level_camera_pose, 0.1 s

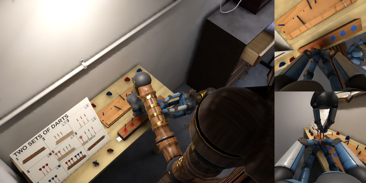R 188 1321 740, -94 2 -34, -23 71 67, 15, tips 0 -17 179, 17 0 179, 0 17 179, -17 0 179. L 53 1302 715, -1 100 0, 48 0 88, 0, tips 0 8 180, 8 0 180, -1 -10 180, -10 0 179. Base. Camera 1431, 3 84 54, 100 -3 0
R547830435406502466477571567015t500500500i500500500m500500500r500500500 L513825429499600500548500588000t500500500i500500500m500500500r500500500 B500500500

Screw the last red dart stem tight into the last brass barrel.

L513825429500600500509501600000t497488493i485500491m501518489r517499489
